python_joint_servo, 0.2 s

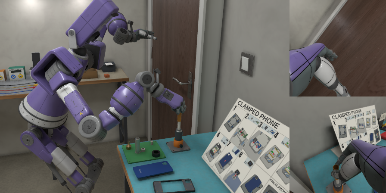R joints 73 35 -23 110 35 -88 74, 612 -174 187, 26 51 -82, 87 -49 -3, 4, tips 17 33 124, 16 61 126, 7 44 66, -10 42 58. L joints 18 141 38 143 -114 110 22, 443 297 447, 94 27 -22, 25 -96 -10, 96, tips 15 12 123, 21 -106 124, 4 -106 125, -13 -107 122. Torso joints 379. Base. Camera 612 -1295 664, -13 93 -35, 99 14 0
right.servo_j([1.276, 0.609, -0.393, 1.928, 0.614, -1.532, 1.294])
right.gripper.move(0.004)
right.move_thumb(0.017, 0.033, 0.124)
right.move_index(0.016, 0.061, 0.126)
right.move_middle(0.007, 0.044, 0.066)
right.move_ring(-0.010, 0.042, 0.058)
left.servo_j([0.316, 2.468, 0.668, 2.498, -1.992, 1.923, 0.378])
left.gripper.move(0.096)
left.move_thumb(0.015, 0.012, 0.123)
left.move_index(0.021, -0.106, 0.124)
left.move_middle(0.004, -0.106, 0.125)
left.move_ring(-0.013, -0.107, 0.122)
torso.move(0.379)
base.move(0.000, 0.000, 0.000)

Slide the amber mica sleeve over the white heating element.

right.servo_j([1.239, 0.611, -0.395, 1.928, 0.595, -1.498, 1.293])
right.gripper.move(0.000)
right.move_thumb(0.017, 0.039, 0.123)
right.move_index(0.017, 0.054, 0.124)
